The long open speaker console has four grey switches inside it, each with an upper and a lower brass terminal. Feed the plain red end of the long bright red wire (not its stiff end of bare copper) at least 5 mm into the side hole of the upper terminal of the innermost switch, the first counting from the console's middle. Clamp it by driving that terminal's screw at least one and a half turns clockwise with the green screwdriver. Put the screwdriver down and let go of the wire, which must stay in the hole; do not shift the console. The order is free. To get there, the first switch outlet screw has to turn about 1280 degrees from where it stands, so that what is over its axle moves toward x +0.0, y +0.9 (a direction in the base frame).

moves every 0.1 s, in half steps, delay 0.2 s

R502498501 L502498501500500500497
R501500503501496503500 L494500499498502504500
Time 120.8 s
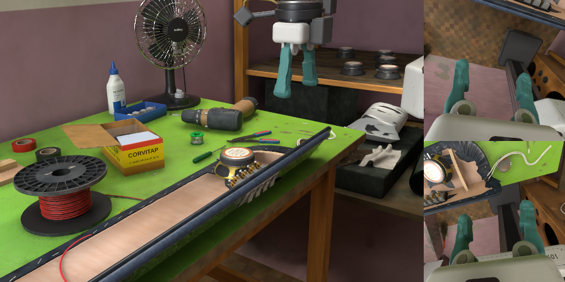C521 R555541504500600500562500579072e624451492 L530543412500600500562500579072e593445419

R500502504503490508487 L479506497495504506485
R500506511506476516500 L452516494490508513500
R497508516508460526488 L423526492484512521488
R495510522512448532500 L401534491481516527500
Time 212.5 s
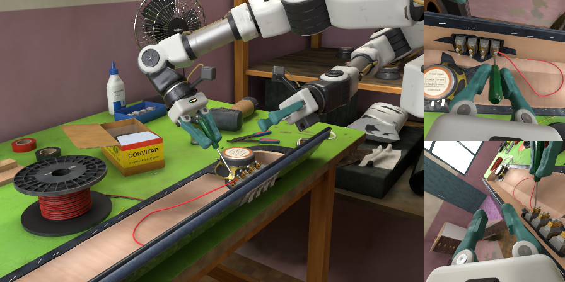C521 R523566444424513437454558567022e613544534 L498578450554571455430508429011e544515461

R520498513 L496484509502502501500
R535498529 L488462523513510501500
R548498539 L483446538525518503500
R558498548 L484444554537528506500
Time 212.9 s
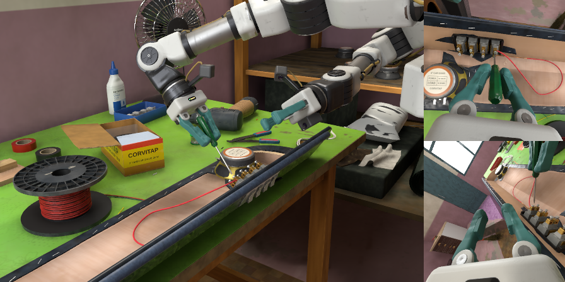C521 R526566446424513437454558567022e616544537 L496576451553572456429510430011e544514461

R561498549 L490456561545532507500
R560498551 L497474565550536507500
R562498552 L498490567552536506500
R560498551 L500500568552538506500
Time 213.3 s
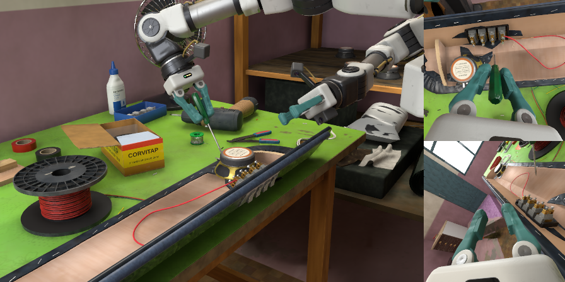C521 R537566455424513437454558567022e628544544 L494567462543584467417523450011e547504464

R560498551 L500502568551536508500
R560498551 L500502568551538508500
R563498550 L502502569551536508500
R559500548 L505508568551536508500
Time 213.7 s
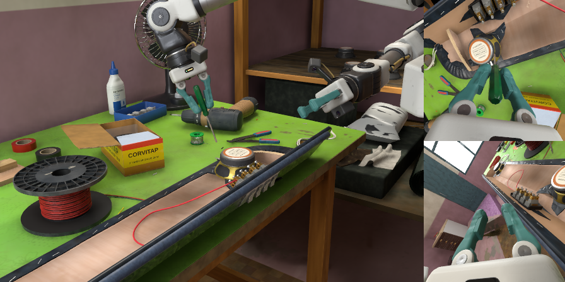C521 R548566465424513437454558567022e645544549 L493568475534593488407532482011e550497466

R555500544 L507516569552536506500
R542500534 L509524568552538506500
R529498524 L509532568552538506500
L510534566551536508500
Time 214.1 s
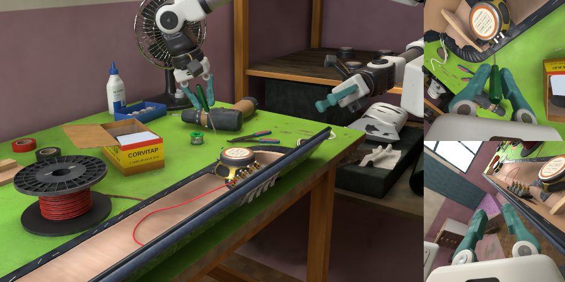C521 R558566474423513437455558567022e661543550 L494571489531594512406529516011e551494465

R505500502 L512536567551536508500
L512534567552536506500
L513534565550536505500
L511536553541528505500
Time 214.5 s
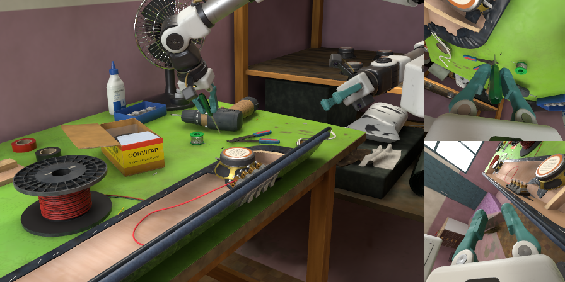C521 R560566475424513437454558567022e664543549 L496578502533588535412514546011e548498463

L510542537531520503500
L506548520519512502500
L502550505
L503542499
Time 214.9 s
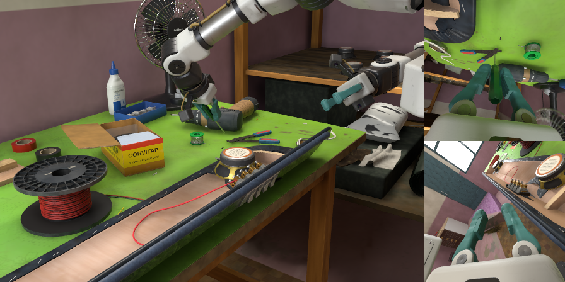C521 R560566475424513437454558567022e664543549 L498586510537579548421501561011e544507461

L502532495
L499526493493498506500
L494524489484500511500
L493522486480500515500
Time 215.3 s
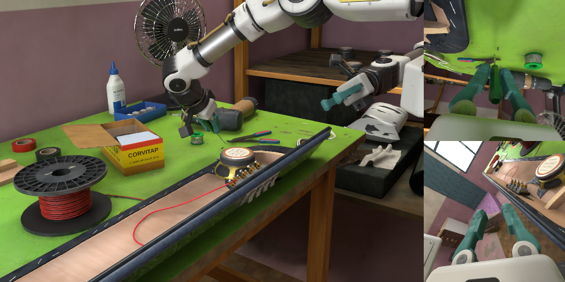C521 R560566475424513437454558567022e664543549 L498593510537580548421500561011e543513460

L493518486479500517500
L494516489479500517500
L494514489478500514500
L494516489478500514500
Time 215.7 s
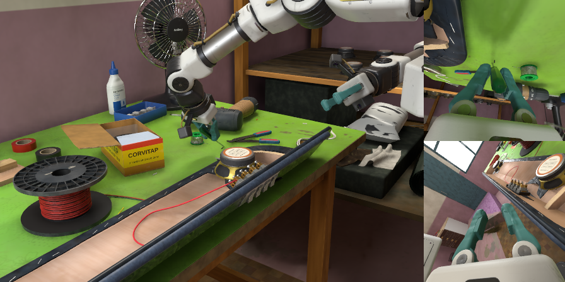C521 R560566475424513437454558567022e664543549 L496597508528588537421500561011e546512463

L496516489479500517500
L496518489479500517500
L497516492479500517500
L497518492480500515500
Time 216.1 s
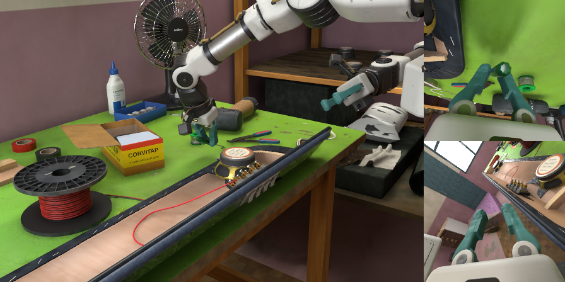C521 R560566475424513437454558567022e664543549 L495600506519595525421500561011e549513467

L496516494479500517500
L499518493480500515500
L498518495480500515500
L498518495480500515500
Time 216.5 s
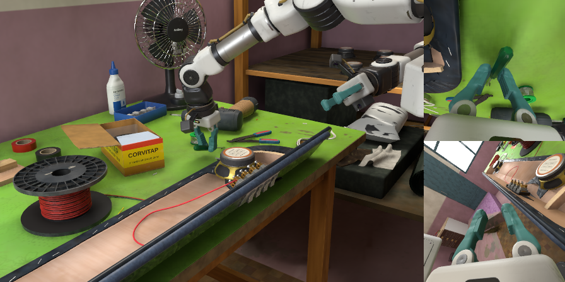C521 R560566475424513437454558567022e664543549 L494604505509599512421500561011e552515470

L500518496480500515500
L502512496486500511500
hold
hold
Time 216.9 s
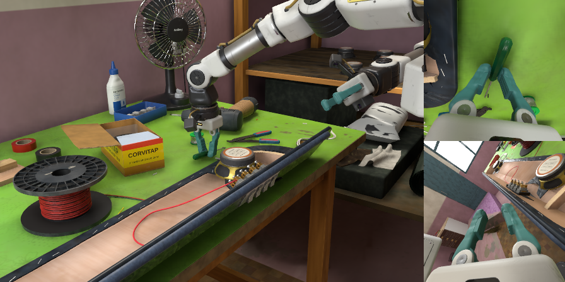C521 R560566475424513437454558567022e664543549 L494607505501600500421500561011e556519472

R501498498
hold
L501498498499500502512
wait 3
L501498498
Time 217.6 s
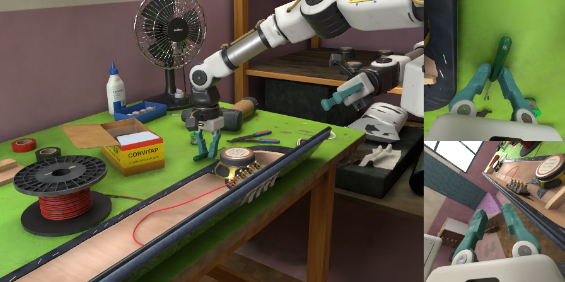C521 R560566475424513437454558567022e664543549 L494607505500600500421500561016e556519473

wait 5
L501496498
L502490496
L502480496
L503468497
